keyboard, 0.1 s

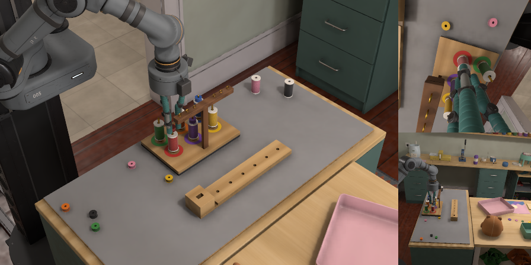R -95 1009 1146, 0 100 -1, -98 0 -20, 19. Camera 1136, -1 67 74, 100 2 0

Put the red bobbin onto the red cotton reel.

> f4 x4
